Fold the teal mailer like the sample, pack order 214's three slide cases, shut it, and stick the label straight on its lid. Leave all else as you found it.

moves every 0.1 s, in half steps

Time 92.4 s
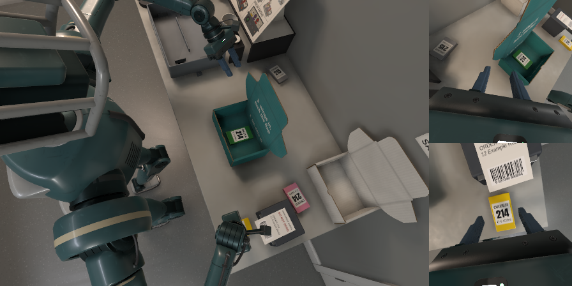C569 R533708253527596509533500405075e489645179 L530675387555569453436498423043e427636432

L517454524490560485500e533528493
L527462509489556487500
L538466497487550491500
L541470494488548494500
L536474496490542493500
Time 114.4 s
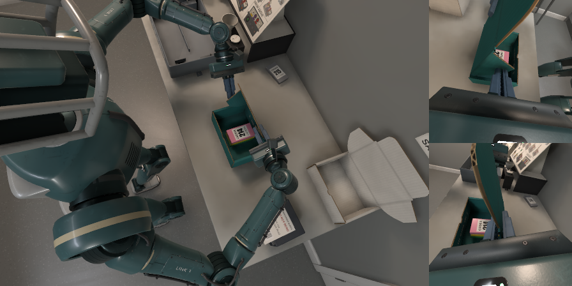C569 R545683333481536591582455535010e513679223 L527687362526564428406500467003e442647427

R472534492511500454500 L480536492
R474536493513500453500 L483540493
R476538494513500453500 L485542494
R481530497508500463500 L490532497
R489518499 L496516498
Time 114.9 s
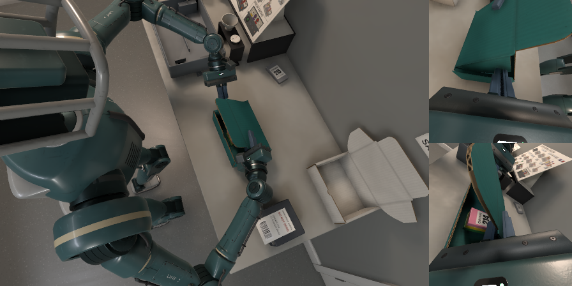C569 R539690331495529596557422526010e502686215 L523696360526564428406500467003e439651427

R496510503
hold
hold
L483470511
L467438524500496500500e459466519
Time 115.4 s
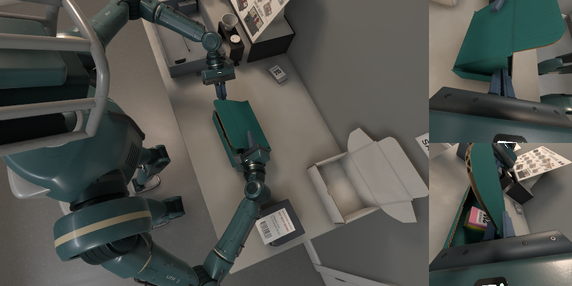C569 R539690331495529596555421526010e502686215 L520692362526564428406500467003e438650428

L471420516504478502500e450450521
L483420498509460505500e458448516
L491422486511450506500e469446511
L497426480509446505500
L503452459508448506500
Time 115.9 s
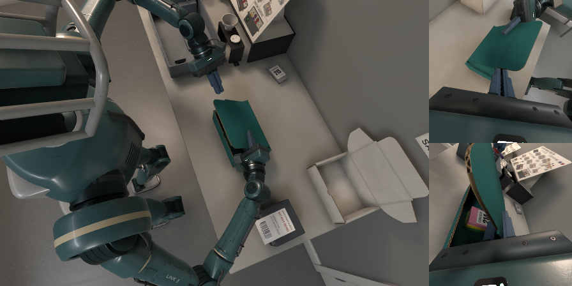C569 R539690331495529596555421526010e502687215 L516672359548570447425501433003e428636432

L511478436507452508500
L516490422507454508500
L517492421506456505500
L519498420504470502500
L522508419500486500500
